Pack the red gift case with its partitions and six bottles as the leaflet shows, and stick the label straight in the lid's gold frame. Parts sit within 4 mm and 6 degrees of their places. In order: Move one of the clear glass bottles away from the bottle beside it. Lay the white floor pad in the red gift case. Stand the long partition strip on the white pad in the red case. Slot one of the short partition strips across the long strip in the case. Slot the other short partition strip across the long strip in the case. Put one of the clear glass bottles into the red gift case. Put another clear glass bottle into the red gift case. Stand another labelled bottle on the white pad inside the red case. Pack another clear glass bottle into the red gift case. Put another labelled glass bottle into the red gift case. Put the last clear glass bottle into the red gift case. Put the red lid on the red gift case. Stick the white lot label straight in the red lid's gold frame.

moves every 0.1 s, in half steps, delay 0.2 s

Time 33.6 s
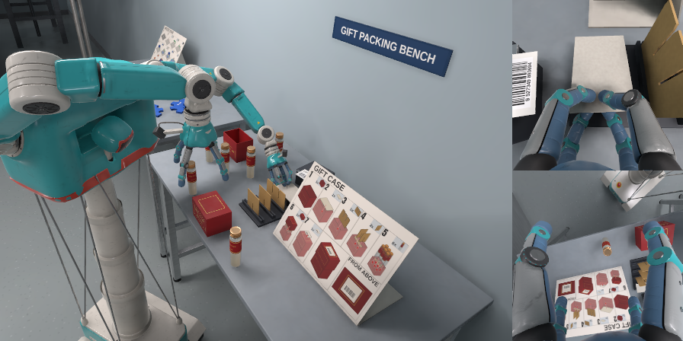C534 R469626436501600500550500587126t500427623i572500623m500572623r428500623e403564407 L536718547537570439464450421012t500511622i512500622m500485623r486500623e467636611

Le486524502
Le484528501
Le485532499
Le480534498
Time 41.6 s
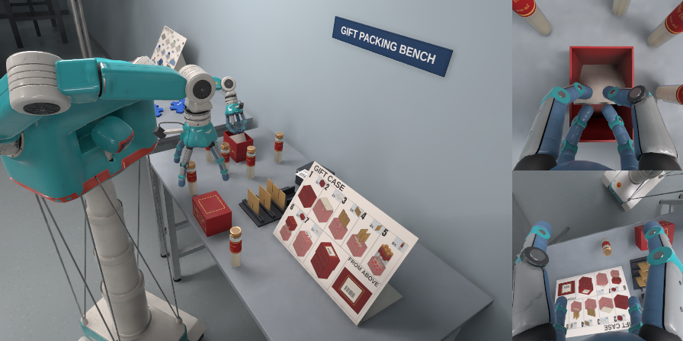C534 R469626436501600500550500587126t500427623i572500623m500572623r428500623e403564407 L486699628523587457471464411022t500518623i518500623m500483623r483500623e403642636

L497462503
L500480500
hold
hold
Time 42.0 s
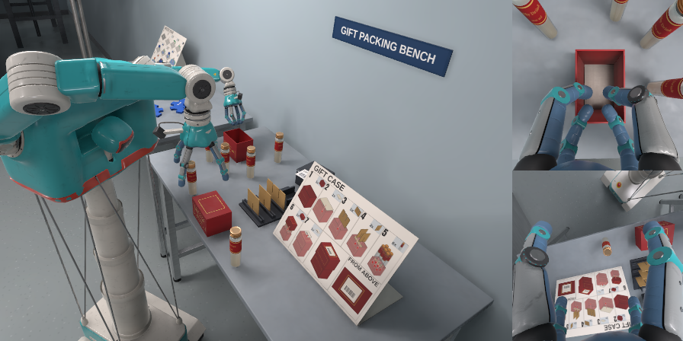C534 R469626436501600500550500587126t500427623i572500623m500572623r428500623e403564407 L485691630523587457471464411022t500518623i518500623m500483623r483500623e402638637

L506494481501494504500t500501500i501500500m500498500r498500500
L515490457501486510500
L526486432501476516500e522492503
L535482413502466520500e537490505
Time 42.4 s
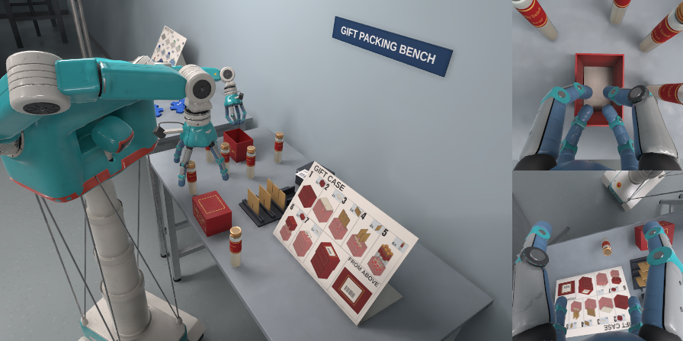C534 R469626437501600500550500587126t500427623i572500623m500572623r428500623e403564407 L486690625522588459477463410023t500519623i518500623m500482623r482500623e403637637

L541480400503462522500
L542478391503460522500
L542478390503458522500
L542478390504456520500
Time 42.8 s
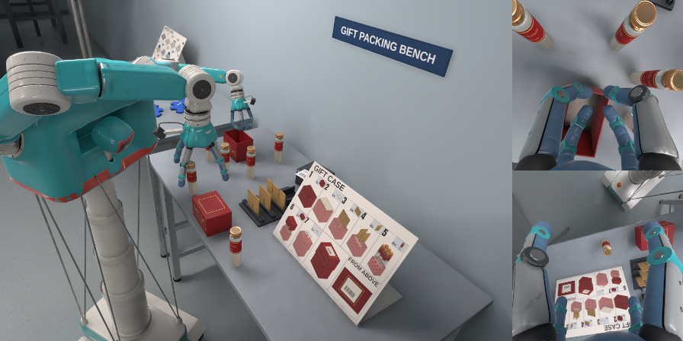C534 R469626436501600500550500587126t500427623i572500623m500572623r428500623e403564407 L494687607518592465504464407024t500519623i518500623m500481623r481500623e411635638

L542478391504454520500
L543476393504454520500e609472473
L539478405505460515500
L535480415504464513500e596464460
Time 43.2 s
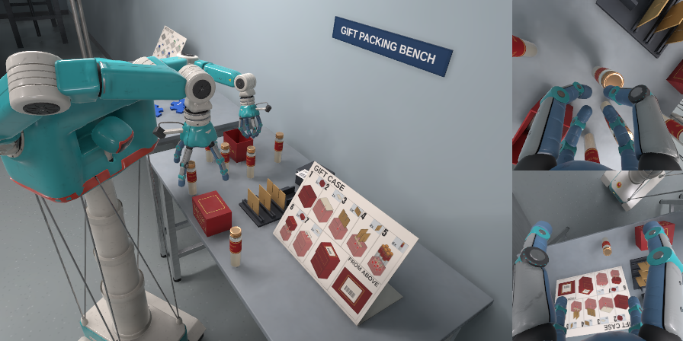C534 R469626436501600500550500587126t500427623i572500623m500572623r428500623e403564407 L504682580512596476543473414024t500519623i518500623m500481623r481500623e438627634

L531482420504464511500e585478457
L530482425505466509500e578510449
L531484422506466511500e577538439
L535484415506464511500e579548426
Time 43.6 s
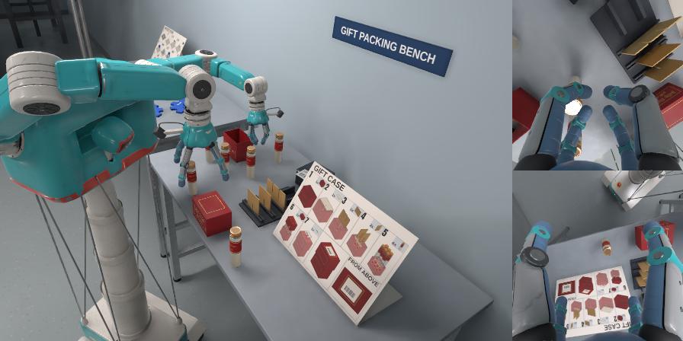C534 R469626436501600500550500587126t500427623i572500623m500572623r428500623e403564407 L511679562509598484566482427025t500519623i518500623m500481623r481500623e457624624

L540484403508460510500e583548408
L539492405507460508500
L533506415509462508500
L526526432508466506500
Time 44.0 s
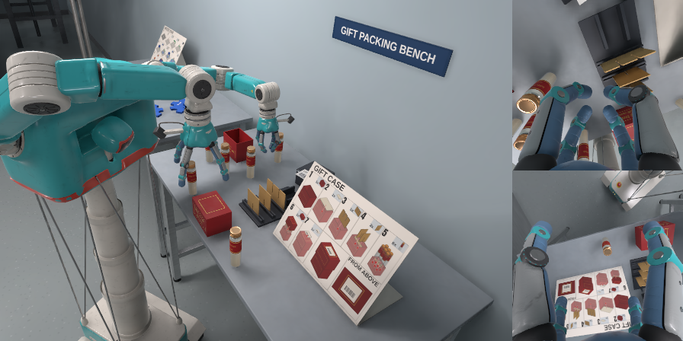C534 R469626436501600500550500587126t500427623i572500623m500572623r428500623e403564407 L519677542505600492585492448025t500519623i518500623m500481623r481500623e474633605

L522544444506470504500
L514558460506476504500
L508568474503482503500
L504562488503488501500
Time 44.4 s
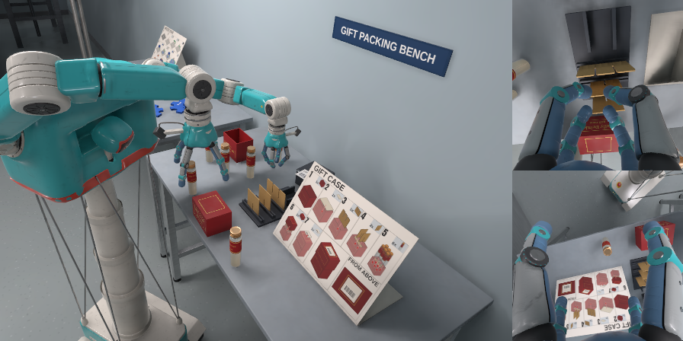C534 R469626436501600500550500587126t500427623i572500623m500572623r428500623e403564407 L524686529501600499595499468025t500519623i518500623m500481623r481500623e480640589

L501548497502492499500
L500526500
L498508501
L498500501500500500500
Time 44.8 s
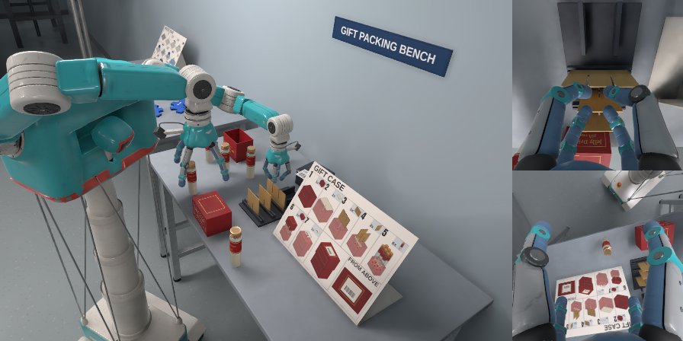C534 R469626436500600500550500587126t500427623i572500623m500572623r428500623e403564407 L525697528500600500597500475025t500519623i518500623m500481623r481500623e480645586

hold
hold
L498506501
L500520500
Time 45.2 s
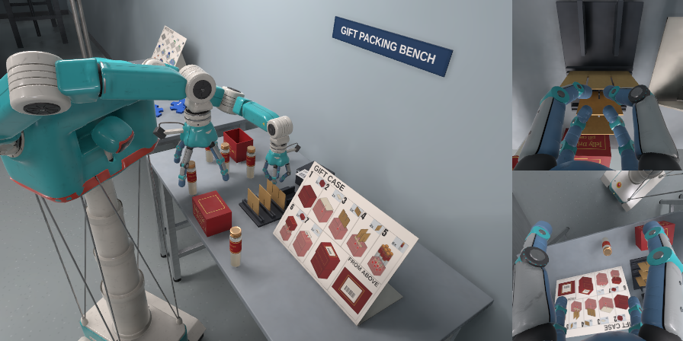C534 R469626436500600500550500587126t500427623i572500623m500572623r428500623e403564407 L525698528500600500597500475025t500519623i518500623m500481623r481500623e480645585

L500532500
L500538500500498500500
L501536502
L500532500
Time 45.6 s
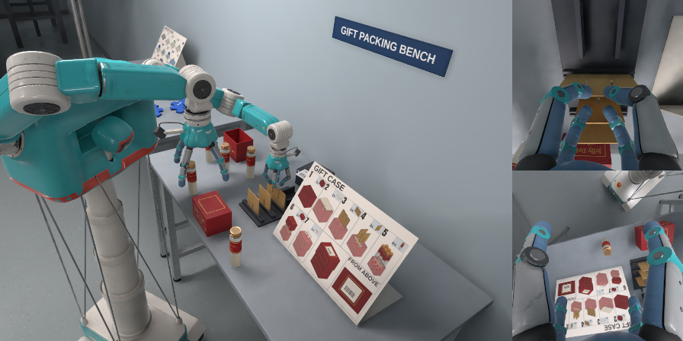C534 R469626436500600500550500587126t500427623i572500623m500572623r428500623e403564407 L525705527500600500597500475025t500519623i518500623m500481623r481500623e479648584

L498520501
L498506501
hold
Lt500496500i495500500m500504500r504500500
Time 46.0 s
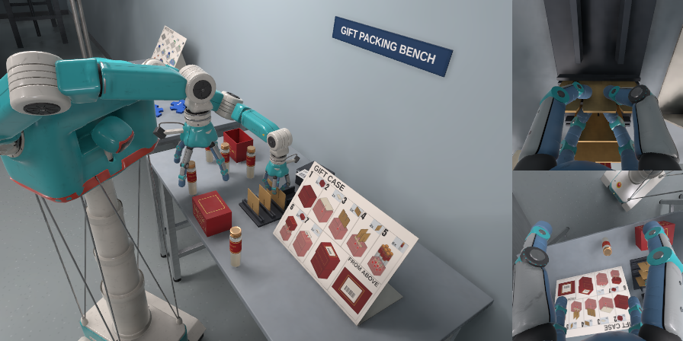C534 R469626436500600500550500587126t500427623i572500623m500572623r428500623e403564407 L525710527500600500597500476025t500519623i518500623m500481623r481500623e478650583

hold
Lt500496500i495500500m500504500r504500500
Lt500496500i495500500m500504500r505500500
Lt500496500i495500500m500504500
Lt500496500i495500500m500504500r505500500
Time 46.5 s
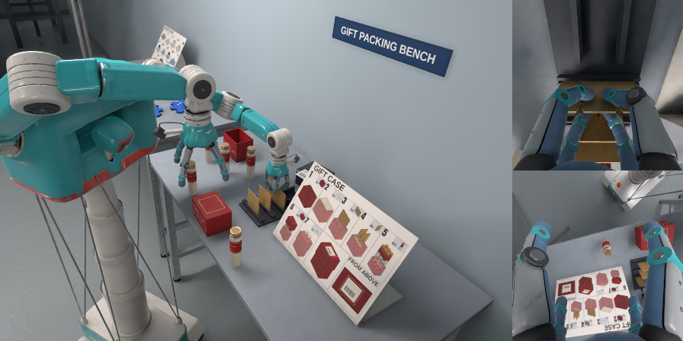C534 R469626436500600500550500587126t500427623i572500623m500572623r428500623e403564407 L525710527500600500597500476017t500515623i514500623m500485623r485500623e478650583

Lt500496500i494500500m500505500r505500500
Lt500496500i494500499m500505500r505500500
Lt500496500i499500499m500505500r501500500
Lt500499500i497500498m500502499r503500499
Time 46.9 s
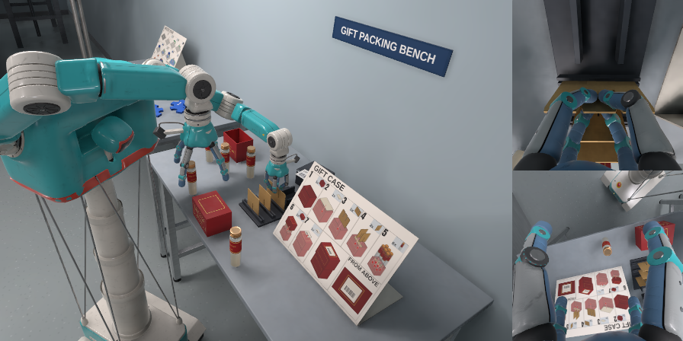C534 R469626436500600500550500587126t500427623i572500623m500572623r428500623e403564407 L525710527500600500597500476007t500510623i509500624m500489623r489500624e478649583

Lt500497498i491500496m500506496r508500496
Lt500495496i488500494m500509494r511500494
Lr510500495
L498498501i490500495m500507496r509500495
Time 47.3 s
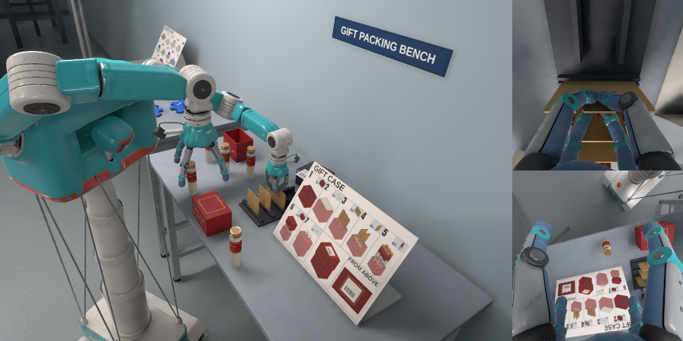C534 R469626436500600500550500587126t500427623i572500623m500572623r428500623e403564407 L525710527500600500597500476004t500508623i508500624m500491623r491500623e478649583

hold
Lr508500496
hold
L498492501
L498478501
L498462501
L498454501
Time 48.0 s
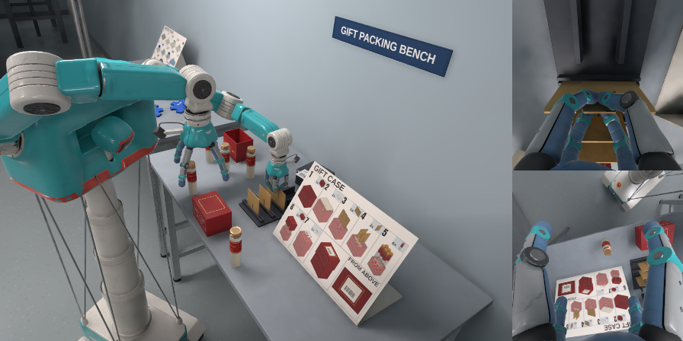C534 R469626436500600500550500587126t500427623i572500623m500572623r428500623e403564407 L525709527500600500597500475004t500508622i508500624m500491623r491500623e478649584

L498452501
L498444501e506486504
L499432503
L496418508
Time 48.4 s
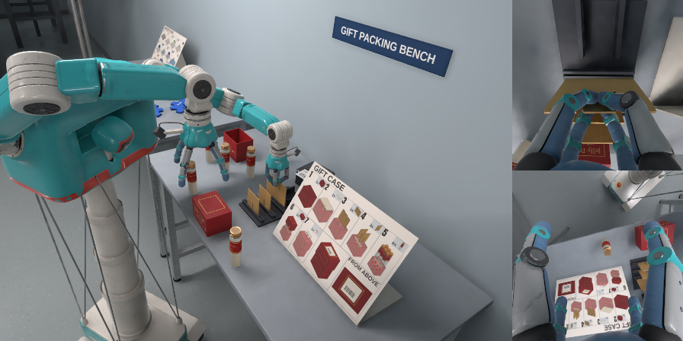C534 R469626436500600500550500587126t500427623i572500623m500572623r428500623e403564407 L525699527500600500597500476004t500508622i508500624m500491623r491500623e480645585

L492410513
L488410523e507450527
L487416530e504440537
L483428537e497438543
